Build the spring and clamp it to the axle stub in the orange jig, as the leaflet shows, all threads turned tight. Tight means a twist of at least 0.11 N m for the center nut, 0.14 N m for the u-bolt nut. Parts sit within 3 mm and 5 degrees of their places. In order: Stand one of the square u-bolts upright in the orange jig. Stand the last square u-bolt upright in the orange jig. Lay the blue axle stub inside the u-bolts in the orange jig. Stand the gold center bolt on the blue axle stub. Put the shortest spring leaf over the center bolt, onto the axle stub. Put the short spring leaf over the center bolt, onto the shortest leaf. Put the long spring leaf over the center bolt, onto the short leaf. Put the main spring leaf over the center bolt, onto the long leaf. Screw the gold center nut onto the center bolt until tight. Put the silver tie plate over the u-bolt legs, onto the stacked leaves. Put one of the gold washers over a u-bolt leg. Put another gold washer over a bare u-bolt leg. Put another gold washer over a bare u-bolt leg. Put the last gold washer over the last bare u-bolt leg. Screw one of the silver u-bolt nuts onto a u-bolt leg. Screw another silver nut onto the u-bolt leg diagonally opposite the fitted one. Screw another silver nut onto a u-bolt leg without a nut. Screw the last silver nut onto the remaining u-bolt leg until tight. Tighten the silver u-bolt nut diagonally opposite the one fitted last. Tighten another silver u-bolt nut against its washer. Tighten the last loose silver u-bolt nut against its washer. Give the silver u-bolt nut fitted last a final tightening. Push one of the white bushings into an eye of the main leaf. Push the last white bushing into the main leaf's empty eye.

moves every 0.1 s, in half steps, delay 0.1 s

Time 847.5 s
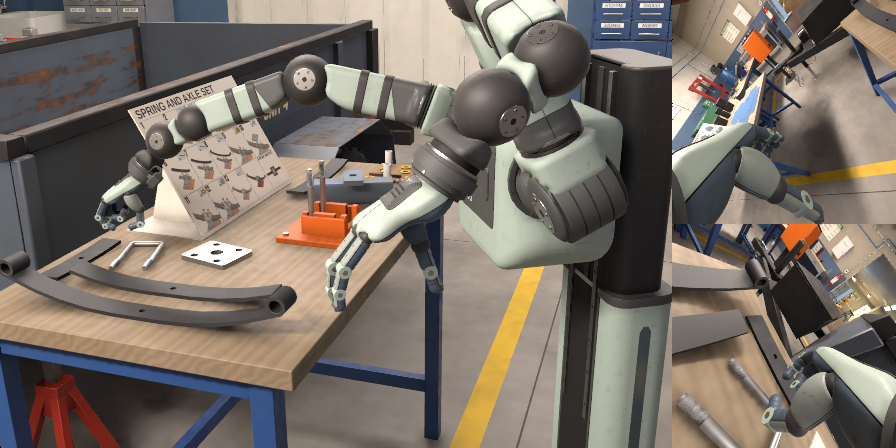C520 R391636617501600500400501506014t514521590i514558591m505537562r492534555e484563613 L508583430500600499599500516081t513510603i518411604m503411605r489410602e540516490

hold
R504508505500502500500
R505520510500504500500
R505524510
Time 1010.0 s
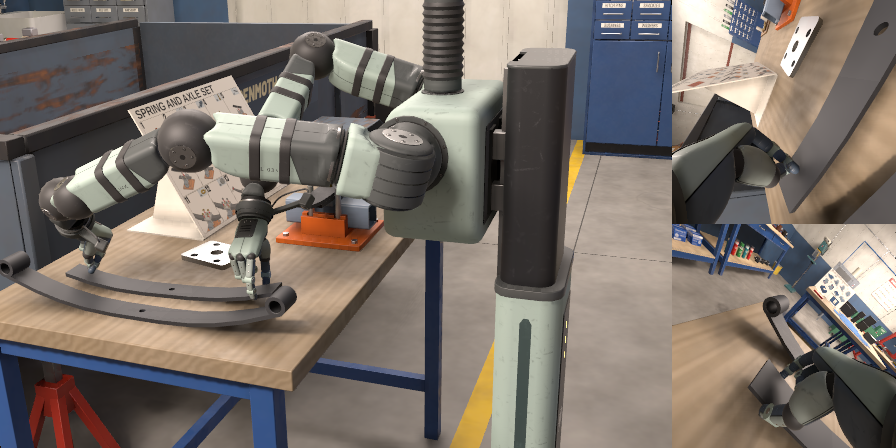C520 R462642561512599492466496406026t512513604i512565605m505538552r491536547e486557644 L382640589471595514464503407000t508457600i516468601m505463556r492466550e444570533

Rt501500500i500501500 Lt505534504i497465505m500500505
Rt500499500i500501500 Lt505525500i499478499m500500502
Rt501495500i500505500m500500501r500500501 Lt505517498i500490499m500500503r500500501
R500500500t501491500i501508500m500500505r500499504 Lt504512498i500495499
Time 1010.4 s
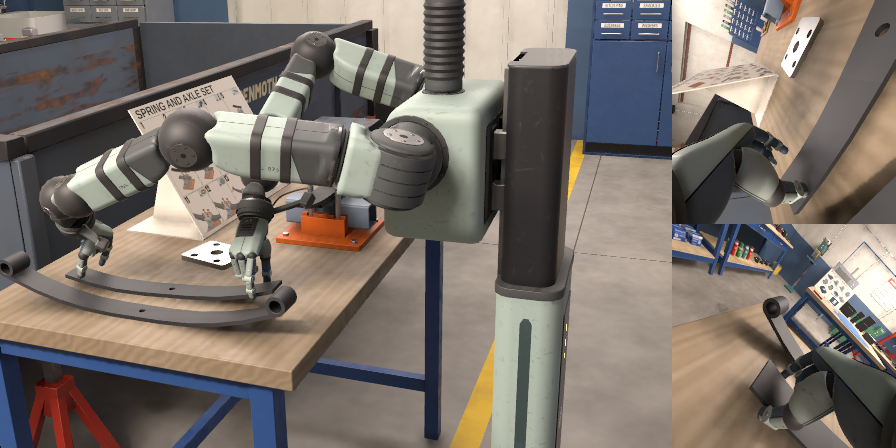C520 R462641561512599492466496406028t512511605i511567605m505537553r491535547e486557644 L382639589470594515464503407028t510488605i512432606m505464560r492466555e444570533

Rt501491500r500498505 Li500499500
Rt501496500m500500505r500498505 Lt500498500
Rm500500505r500500505 Lt498495501
Rt500502500 Lt498494501
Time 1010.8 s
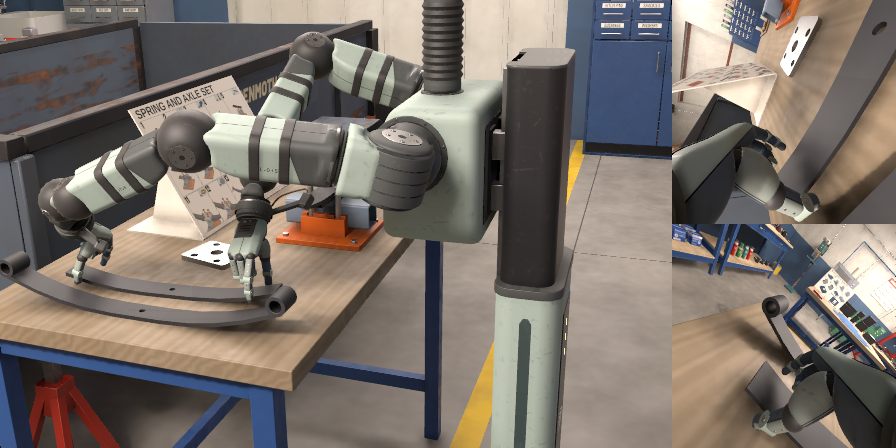C520 R462641561512599492466496406041t513502605i512574605m505537558r491533552e486557644 L382640588471595514464503407045t515502603i512425605m505463562r492466556e444570533

R502488501 L504486500t499496501
R502472501 L503472499
R504466500 L503466499
R504472500 L504472500
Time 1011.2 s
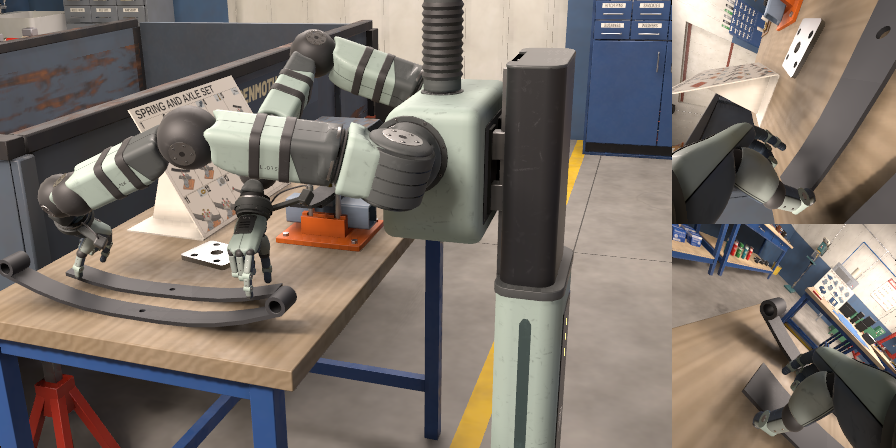C520 R462639561512599492466496406039t513504605i512575605m505536562r491534555e487555644 L382637588471595514464503407040t513497604i512425605m505463562r492466556e444568533

R502482501 L503480502
R502492501 L503490502
hold
R502498501
